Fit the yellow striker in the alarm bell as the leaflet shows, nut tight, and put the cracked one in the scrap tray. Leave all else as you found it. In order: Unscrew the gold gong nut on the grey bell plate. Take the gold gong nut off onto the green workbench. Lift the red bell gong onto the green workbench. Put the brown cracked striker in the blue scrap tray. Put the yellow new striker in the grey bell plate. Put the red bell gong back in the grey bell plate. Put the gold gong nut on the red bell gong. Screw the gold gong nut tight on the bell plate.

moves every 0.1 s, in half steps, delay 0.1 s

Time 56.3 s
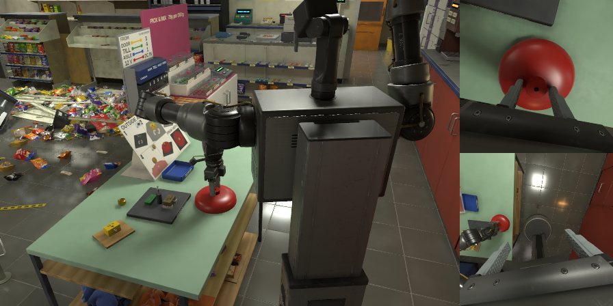C528 R576562559500600500600500504110e614503493 L483700539500600500529500596054e430601529

L484456496
L464446491
L434448487
L410458481
L397470476
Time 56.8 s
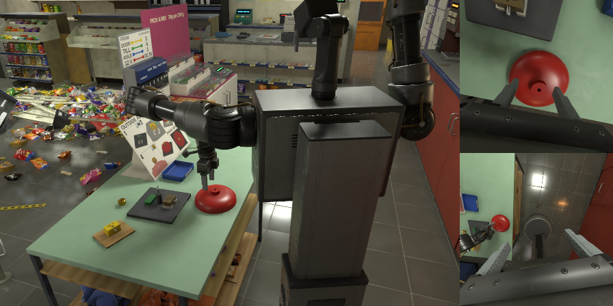C528 R576562559500600500600500504110e614503493 L472689537501600500529500596069e420594518

L391478474e436480396
L393482475499498502500
L393484478
L402486478
L415488481
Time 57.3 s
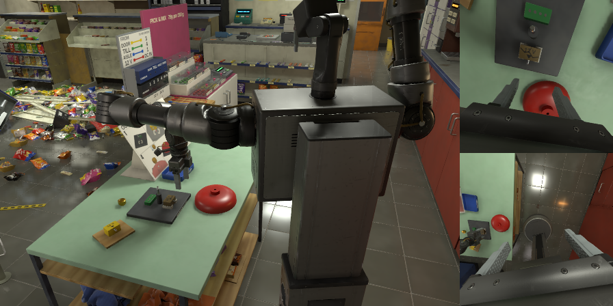C528 R576562559500600500600500504110e614502494 L448685532500600500529500596069e408591497

L439492487
L459494491
L481496497500500500500
hold
hold
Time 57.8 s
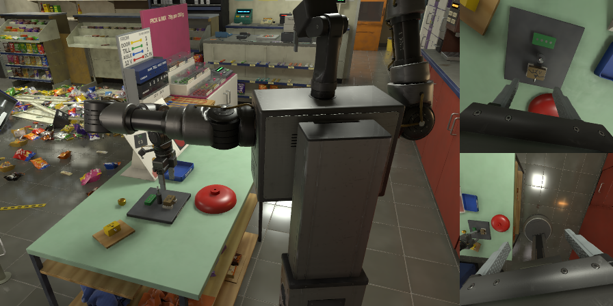C528 R576562559500600500600500504110e614503494 L436683529500600500529500596069e404592484

hold
hold
L500510500
L498522499
L498542499
L496558498
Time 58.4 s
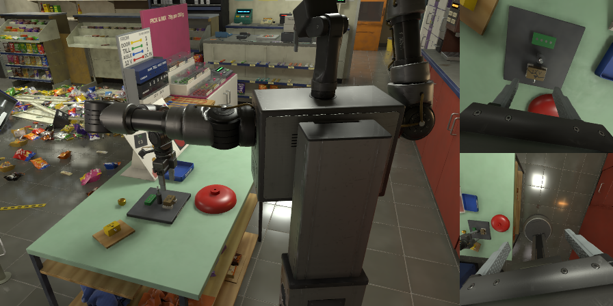C528 R576562559500600500600500504110e614503494 L436686529500600500529500596069e404593484

L496572498
L496574498
L500560500
L502542501e505510516
L502524501
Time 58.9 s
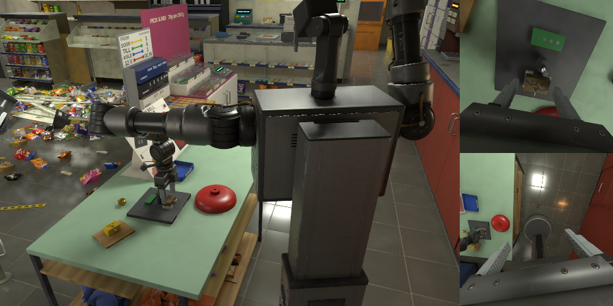C528 R576562559500600500600500504110e614503494 L435701529500600499529500596069e405598488

L500514500502500501469
hold
L500504500
hold
hold
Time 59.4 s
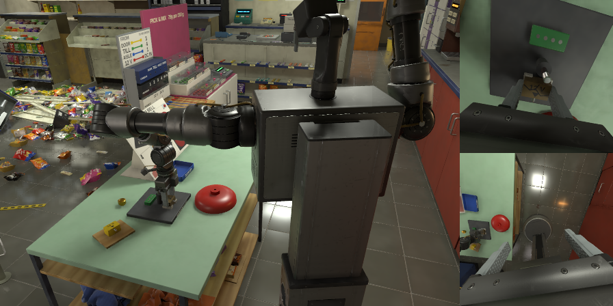C528 R576562559500600500600500504110e614503493 L435704529500600500529500596049e406598490

hold
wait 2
L500488500
L500472504
L502452526
L502442551500502500500
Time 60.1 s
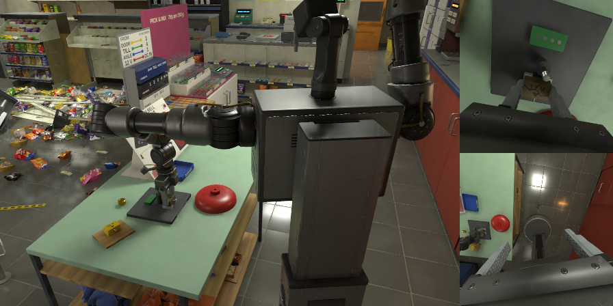C528 R576562559500600500600500504110e614503494 L435702529500600500529500596049e405598489

L502448588
L502468608497504501500e535482583
L504482625e546484603
L502490626500504500500e551488599
L503492625
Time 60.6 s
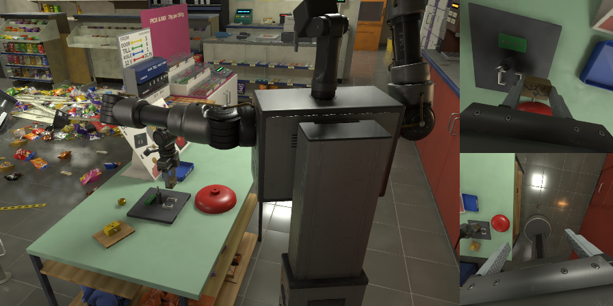C528 R576562559500600500600500504110e614503493 L436693550500600499531501595049e411593504

L503494623502502501500
L503498623502502501500
L503502625502504501500
L502510617
L503518602
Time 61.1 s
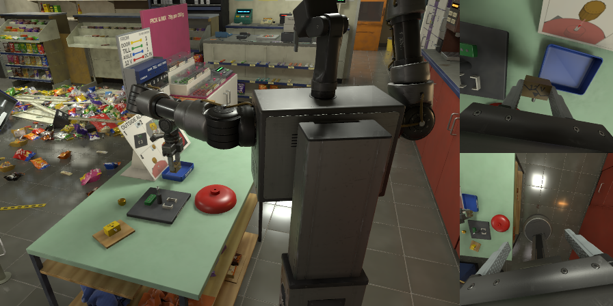C528 R576562559500600500600500504110e614502494 L436692580501600500533500594049e427594527

L501524569
L499524536502502501500
L497518510
hold
hold
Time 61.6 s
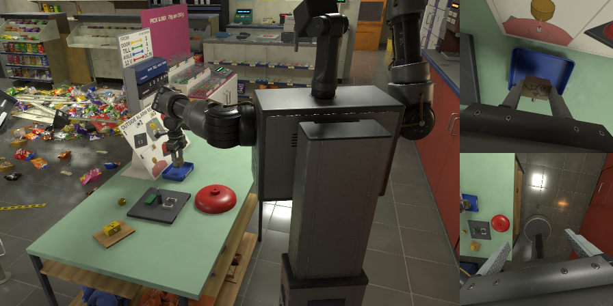C528 R576562560500600500600500504110e614502494 L437697596501600500534500594049e443601540

hold
hold
L500510500
L500522500499500502500
L500538500
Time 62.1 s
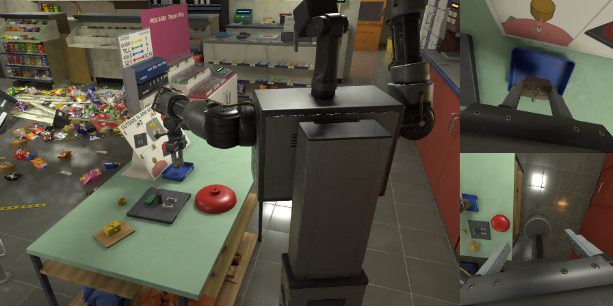C528 R576562559500600500600500504110e614502494 L436697596500600500534500594049e444601540

L502546501
L500542500
L500528500
hold
L501502498500500500517
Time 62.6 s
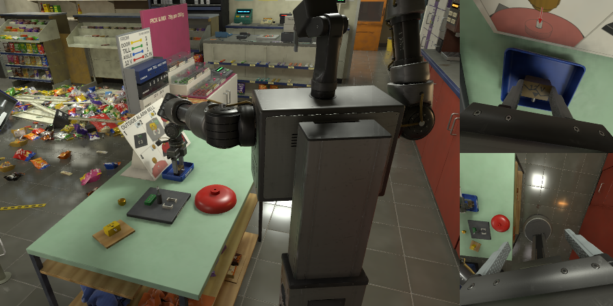C528 R576562560500600500600500504110e614502494 L436707596500600500534500594049e448609541

hold
L500500500
hold
hold
hold
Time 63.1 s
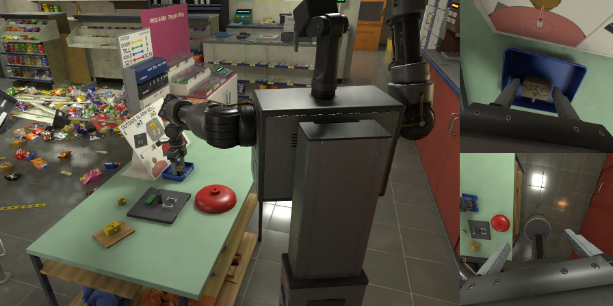C528 R576562559500600500600500504110e614502494 L436707596500600500534500594066e449609541

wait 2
L500486500
L499472497500500500503
L491450479502502501500
L479442454500506500500e423436453
L464448423500508500500e402436428
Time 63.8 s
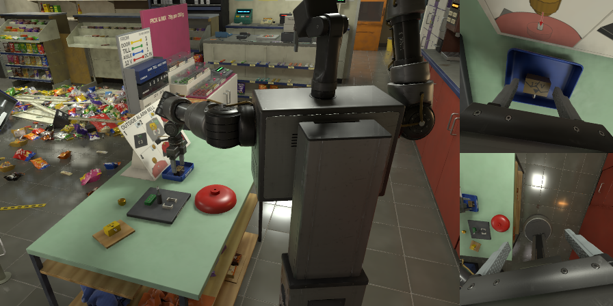C528 R576562560500600500600500504110e614503494 L435701593499600500535500594069e439601537

L456468401499510497500
L450486391501512498500
L450494388500512500500
L448498387498512499500
L450498388498510499500
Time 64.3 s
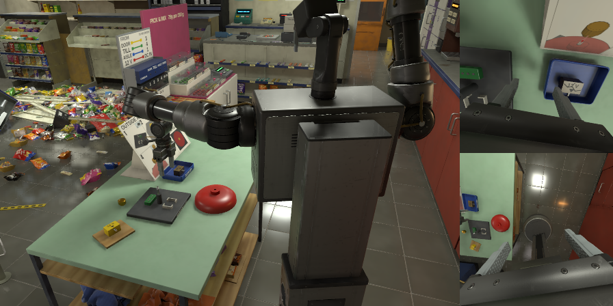C528 R576562559500600500600500504110e614503494 L425695572499600501543500590069e421595519

L450500388498512499500
L451498389500512500500
L450500388500512500500
L451500386500512500500
L450500388498512499500
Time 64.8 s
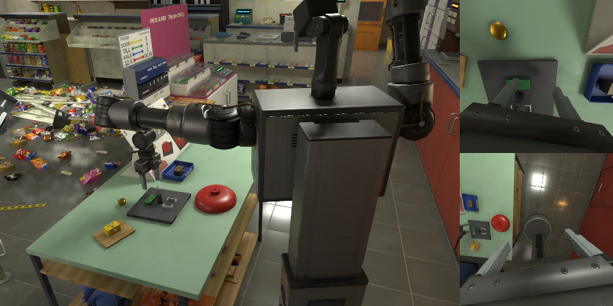C528 R576562559500600500600500504110e614503494 L412695542500600501552500585069e404594487

L450498388498512499500
L450498388500510500500
L450498388500510500500
L450498388500510500500
L450500388498510499500
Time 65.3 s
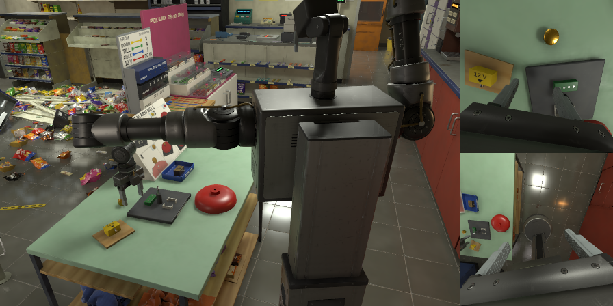C528 R576562559500600500600500504110e614503494 L401695517500600501560500580069e401596463

L452500396500508500500
L458500406499508502500e513510414
L468498430499506502500
L479500454
L489500478
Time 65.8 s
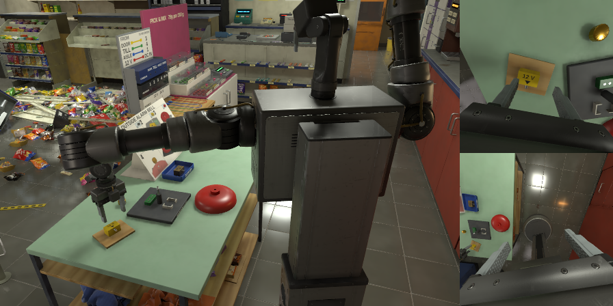C528 R576562559500600500600500504110e614503494 L389694492500600500566500575069e403598439

hold
hold
hold
hold
L500508500
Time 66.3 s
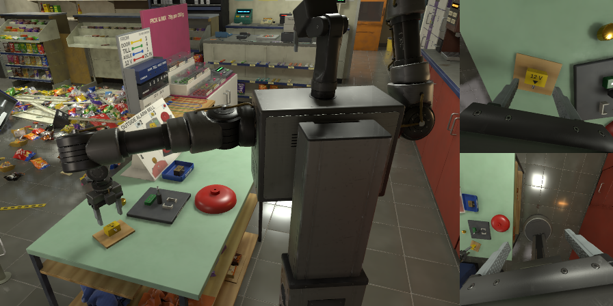C528 R576562559500600500600500504110e614503494 L389695490500600500566500576069e404598438

L498518499
L497534501501502498500
L497546501
L499546502
L500536500
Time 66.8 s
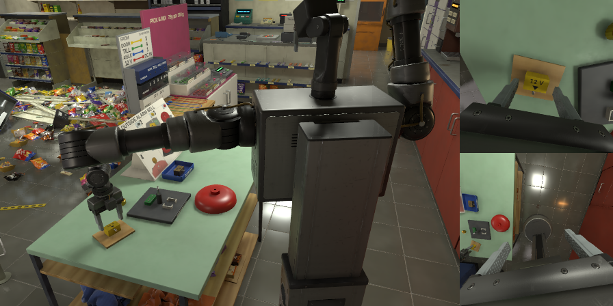C528 R576562559500600500600500504110e614503494 L388703490501600500566500575069e403598443

L500522500
L501512498500500500469
L500506500
hold
hold
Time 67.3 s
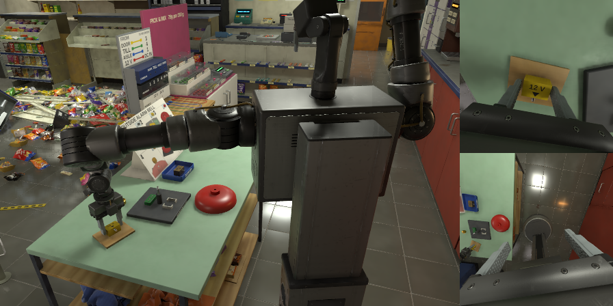C528 R576562559500600500600500504110e614503494 L388706490501600500566500575051e402598445

hold
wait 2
L500488500
L502472501500498500500
L504446502500494500500
L509422505500492500500
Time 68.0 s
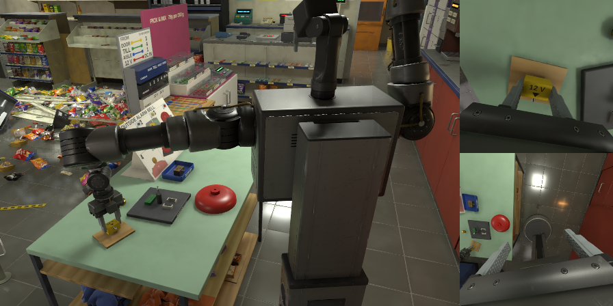C528 R576562559500600500600500504110e614503494 L388703491501600500566499575049e402598444

L520404513500488500500
Re502500501 L534402525500486500500e500478491
Re502500501 L554414543500482500500e495468518
Re499500502 L571434557498482499500e490466543
L584462567498482499500e490482560
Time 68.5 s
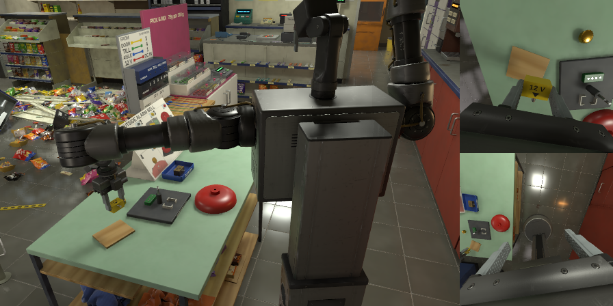C528 R576562559500600500600500504110e614503494 L398680498500600501555499584049e403592441

L590482572498484499500
L594494574500484500500
L593502571498484499500
L591510571500484500500
L589518571501484498500
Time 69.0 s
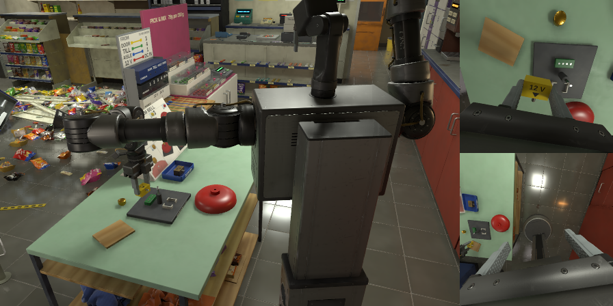C528 R576562559500600500600500504110e614502494 L420679516500600500543500590049e401593462

L584538567501484498500
L573556558500484500500
L555574541500486500500
L536578526500488500500
L515564510501492498500
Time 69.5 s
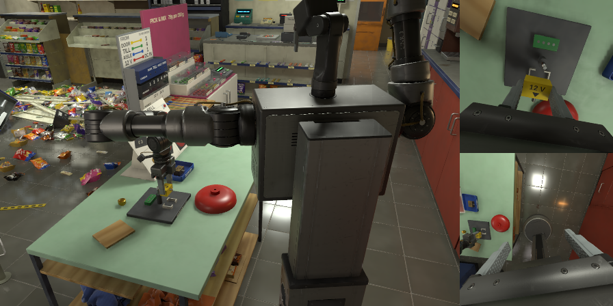C528 R576562560500600500600500504110e614502494 L435691528500600499532500595049e403598481

L504542502502494501500
L499518497
hold
hold
hold
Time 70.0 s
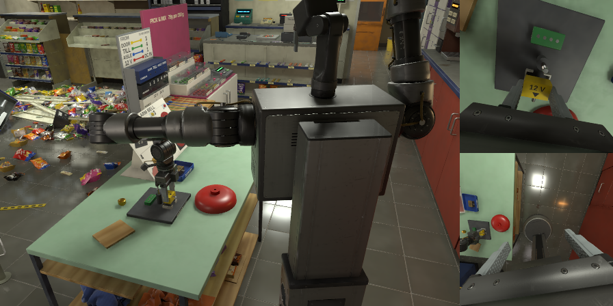C528 R576562559500600500600500504110e614502494 L436699529500600500529500596049e404602485

hold
L500502500
L497506501499502497500
L496508500
L497508501
L498510499
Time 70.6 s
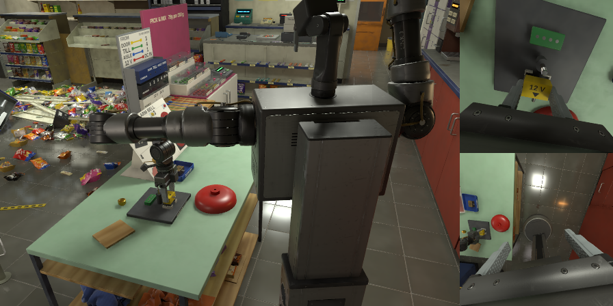C528 R576562559500600500600500504110e614502494 L436700529501600500529500596049e404603485

L500510500
L500510500
L502508501
L502510501
L500510500
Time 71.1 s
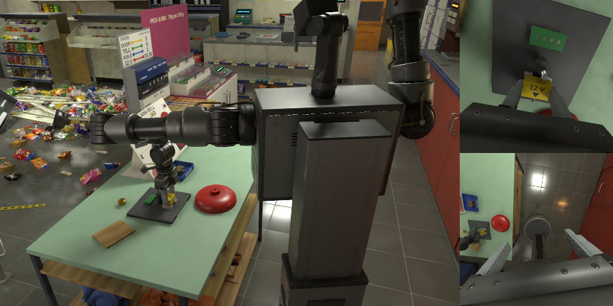C528 R576562559500600500600500504110e614502494 L436703529501600500529500596049e405604486

L500510500
L500508500
L500508500
hold
L500498500
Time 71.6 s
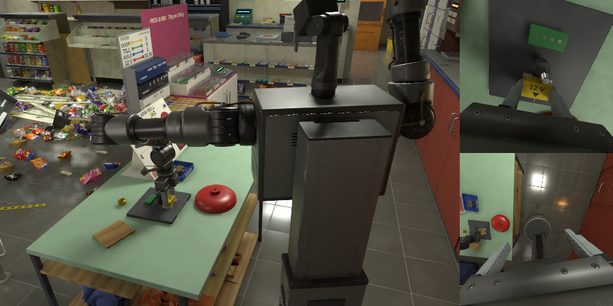C528 R576562559500600500600500504110e614502494 L436705529501600500529500596049e405605486

hold
hold
hold
hold
hold
